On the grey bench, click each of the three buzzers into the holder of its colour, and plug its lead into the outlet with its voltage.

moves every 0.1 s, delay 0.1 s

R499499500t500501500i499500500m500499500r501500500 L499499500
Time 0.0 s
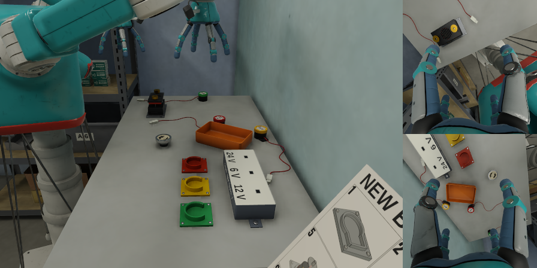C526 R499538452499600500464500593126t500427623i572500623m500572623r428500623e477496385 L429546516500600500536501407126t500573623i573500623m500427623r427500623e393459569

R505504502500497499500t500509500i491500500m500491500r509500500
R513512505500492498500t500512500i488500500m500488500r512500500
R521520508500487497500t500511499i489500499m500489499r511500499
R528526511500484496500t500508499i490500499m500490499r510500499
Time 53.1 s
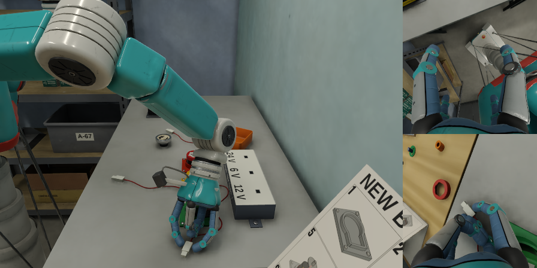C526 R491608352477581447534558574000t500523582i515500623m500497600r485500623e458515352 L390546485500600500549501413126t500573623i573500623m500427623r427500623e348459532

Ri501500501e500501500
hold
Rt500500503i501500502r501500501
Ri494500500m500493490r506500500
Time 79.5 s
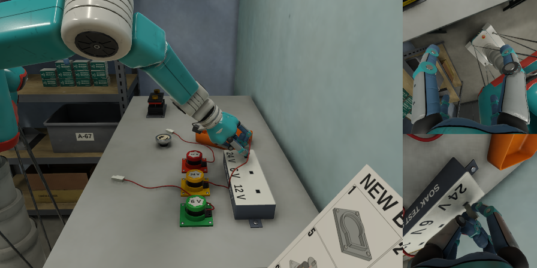C526 R526594419566573514573432506000t500524580i513500626m500495596r490500624e460508364 L390546485500600500549500413126t500573623i573500623m500427623r427500623e348459532

Ri489500495
Rt500500505
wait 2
R499500500499501499500
R499501500498503498500
R499502500498502498500
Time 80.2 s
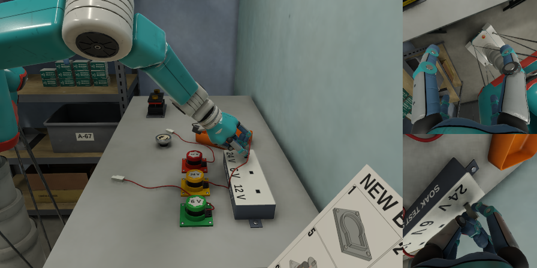C526 R526595419567573512573432506000t500524580i513500626m500495596r490500624e460509365 L390546485500600500549501413126t500573623i573500623m500427623r427500623e348459532

R500503499
R500503499
R499503500
hold
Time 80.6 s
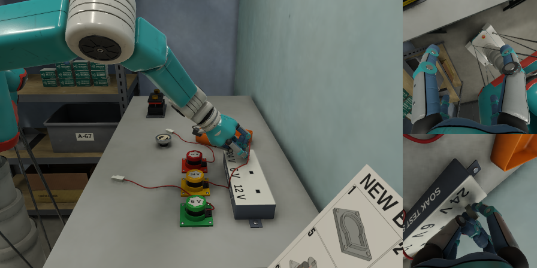C526 R526596419568572511572431506000t500524580i513500626m500495596r490500624e461510366 L390546485500600500549500413126t500573623i573500623m500427623r427500623e348459532

hold
hold
hold
hold
R500502499
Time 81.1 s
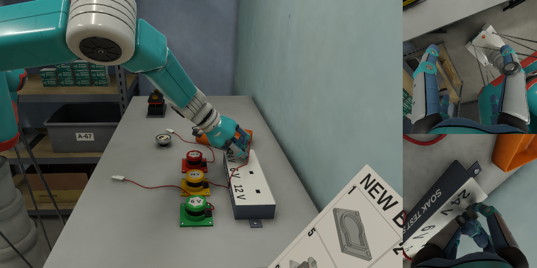C526 R526597419569572511572431506000t500524580i513500626m500495596r490500624e461510366 L390546485500600500549500413126t500573623i573500623m500427623r427500623e348459532

R500503499
R499503500
hold
hold
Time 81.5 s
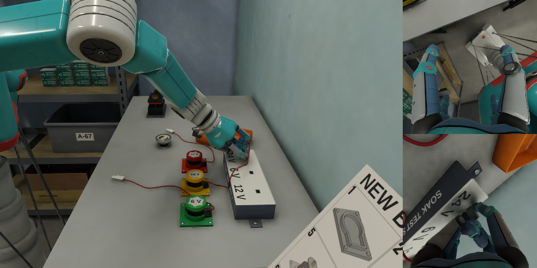C526 R526597419569572511572431506000t500524580i513500626m500495596r490500624e461511366 L390546485500600500549500413126t500573623i573500623m500427623r427500623e348459532

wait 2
Ri506500500m500494491r494500500
hold
Ri506500500r494500500
Rt500499504i506500499r494500500
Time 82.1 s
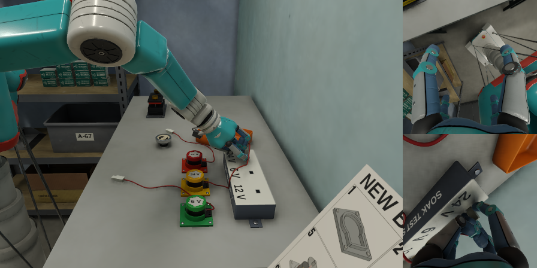C526 R526597419569572511572431506000t500524580i515500625m500495596r487500623e461511366 L390546485500600500549501413126t500573623i573500623m500427623r427500623e348459532

Ri506500500r494500501
Ri504500499r495500502
Ri498500499r497500503
Ri495500499r500500502
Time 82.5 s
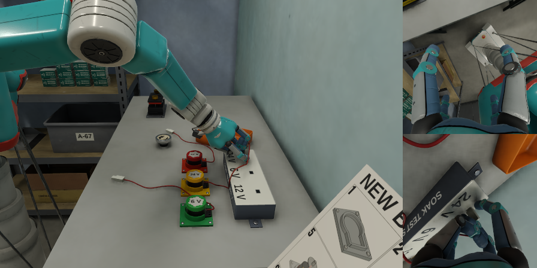C526 R526598419569572511572431506000t500524580i520500624m500495596r484500623e461511366 L390546485500600500549500413126t500573623i573500623m500427623r427500623e348459532

Rt500500505r503500501
Rr503500501
hold
R500501500r501500501
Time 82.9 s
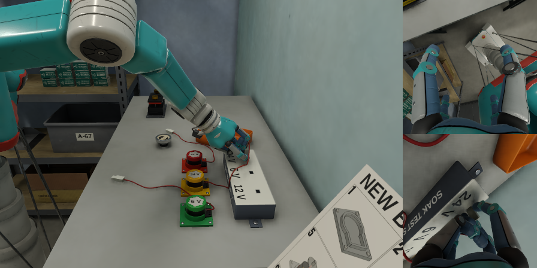C526 R526597418569572510572431506000t500524580i516500623m500495596r487500624e461511366 L390546485500600500549500413126t500573623i573500623m500427623r427500623e348459532

R500500500r499500500
R501493501499500500500t500499504r497500499
R502486501498500500500r494500499
R502482501497500499500r497500499
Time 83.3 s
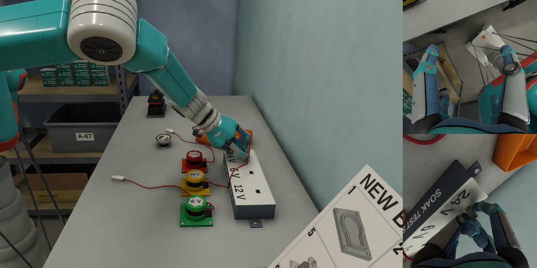C526 R526597419568572510572431507000t500524580i516500623m500495596r487500624e461510367 L390546485500600500549501413126t500573623i573500623m500427623r427500623e348459532

R501484500r499500500
R500490500499500500500r501500500
R500496500t500500505m500494490
Rr501500500
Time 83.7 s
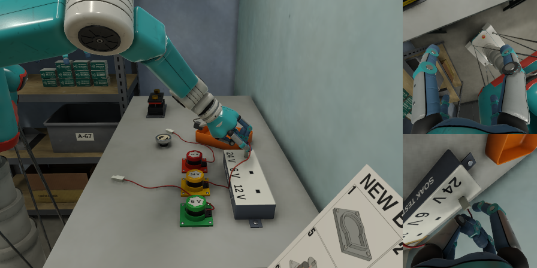C526 R527591419569572508572431509000t500523579i515500623m500495596r484500623e460507367 L390546485500600500549501413126t500573623i573500623m500427623r427500623e348459532

hold
Ri494500500r506500500
Ri491500497r510500497
Rt500500504i490500496r510500496
Ri489500495r511500495
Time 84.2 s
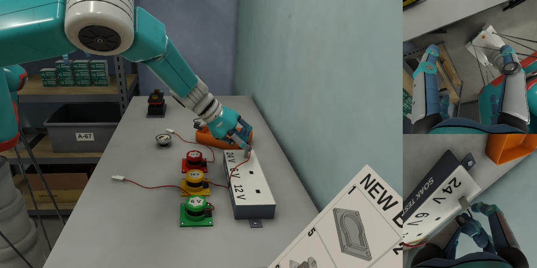C526 R527591419569572508572431509000t500524580i511500623m500495596r489500623e460507367 L390546485500600500549501413126t500573623i573500623m500427623r427500623e348459532

Ri491500496r508500496
hold
hold
Rt500500505
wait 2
R499503500
R499507500
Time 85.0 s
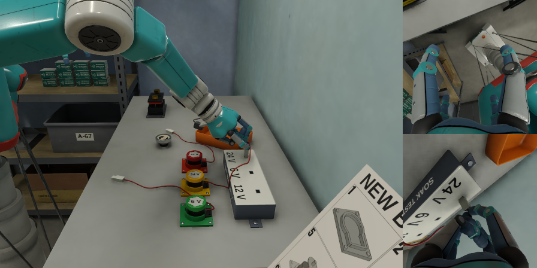C526 R527591419569572508572431509000t500524580i506500621m500495596r493500621e460507367 L390546485500600500549501413126t500573623i573500623m500427623r427500623e348459532

R499510499t500499504r511500494
R499510499
Ri489500494
hold
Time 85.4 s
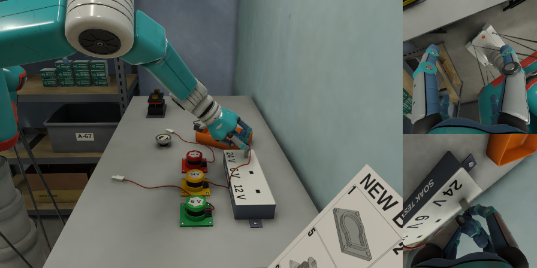C526 R527592419570571508571430509000t500524580i506500621m500495596r493500621e460508367 L390546485500600500549500413126t500573623i573500623m500427623r427500623e348459532

Ri488500493
Rt500500505i488500492
hold
R498510500
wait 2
R499504500
R499499500
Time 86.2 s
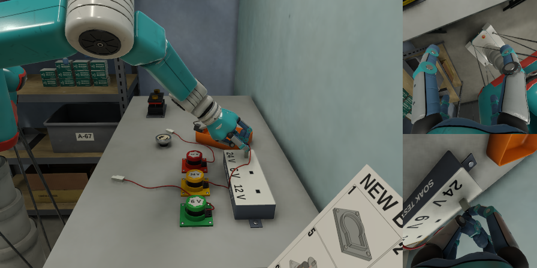C526 R528592419570571507570429509000t500524580i506500620m500495596r493500621e460508368 L390546485500600500549500413126t500573623i573500623m500427623r427500623e348459532

R499498500t500499504i493500497
hold
Rt500500504
R500499499t500500505
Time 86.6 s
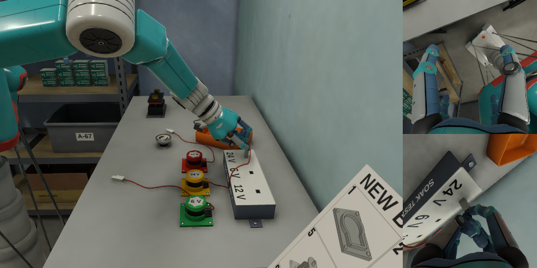C526 R527592419569572508571431509000t500523579i507500621m500495596r493500621e460508367 L390546485500600500549501413126t500573623i573500623m500427623r427500623e348459532

Ri508500502r494500501
Rr492500501
Rr492500502
hold
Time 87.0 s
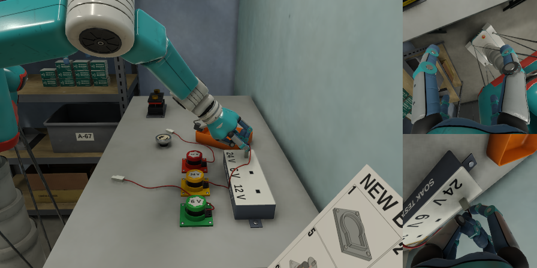C526 R527592419569572508572431509000t500524579i511500622m500495596r490500621e460508367 L390546485500600500549500413126t500573623i573500623m500427623r427500623e348459532

Rt500500504
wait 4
Rt500500505
hold
hold
R493488499
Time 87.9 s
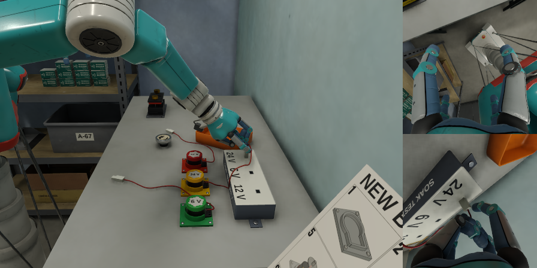C526 R528592419569572508572431509000t500524580i515500623m500495596r486500623e460508367 L390546485500600500549501413126t500573623i573500623m500427623r427500623e348459532

R486479498500500501500
R474478495502501509500t500499504e492484480
R463482491504503519500
R457488489505504527500
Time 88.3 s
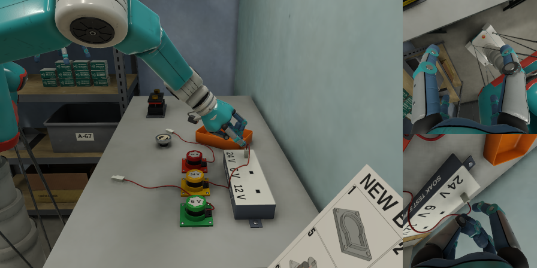C526 R521586418565576508575435508000t500524580i515500623m500495596r485500623e458503362 L390546485500600500549500413126t500573623i573500623m500427623r427500623e348459532

R454494489505505531500
R454498490505506533500
R453500489504506534500t500500505
R453500489503506534500
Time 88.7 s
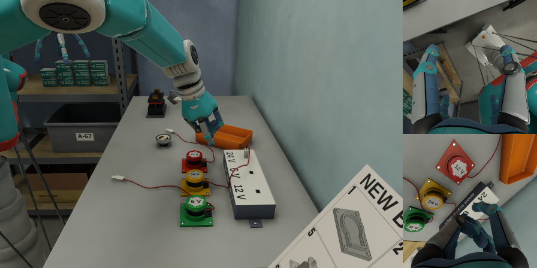C526 R501583414528595511596473497000t500523579i515500623m500495596r485500623e454498353 L390546485500600500549500413126t500573623i573500623m500427623r427500623e348459532

R453500489502506534500
R454500489501506534500
R453501488500506534500
R454504489499506533500t500500504e503512498
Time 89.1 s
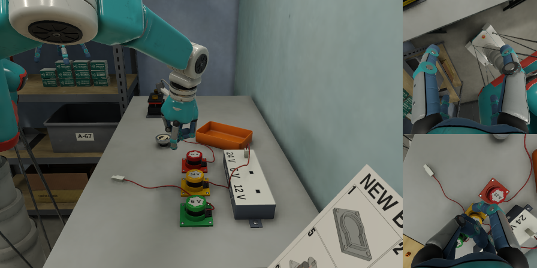C526 R480584409479597514597523488000t500524580i515500623m500495596r485500623e453502347 L390546485500600500549500413126t500573623i573500623m500427623r427500623e348459532

R456509490499505531500t500499504e505514502
R466520493499504523500
R478528495499502514500
R489526497
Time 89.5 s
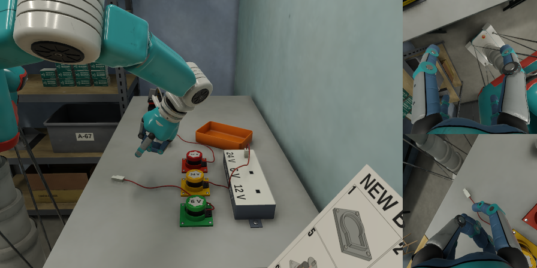C526 R461588405441579516577561480000t500523579i515500623m500495596r485500623e455508347 L390546485500600500549501413126t500573623i573500623m500427623r427500623e348459532

R495519498500500501500t500500505
R497509499
R499502500
hold
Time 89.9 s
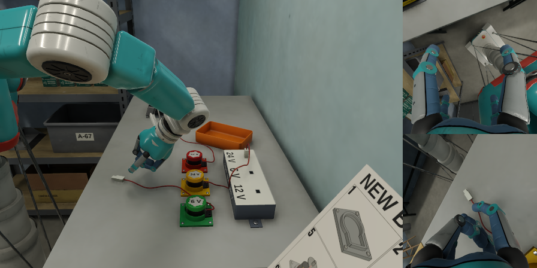C526 R457597404437576516573565480000t500524579i515500623m500494596r485500623e456513348 L390546485500600500549500413126t500573623i573500623m500427623r427500623e348459532

hold
Rt500500504
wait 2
R491505502500501500500
R482511504
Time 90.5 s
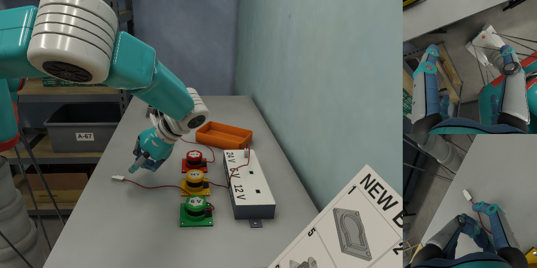C526 R457597404437576516573565480000t500524579i515500623m500495596r485500623e457513348 L390546485500600500549500413126t500573623i573500623m500427623r427500623e348459532

R477516505500501500500t500500505
R477519506500502499500
R484519504
R493515501500501500500e503506506
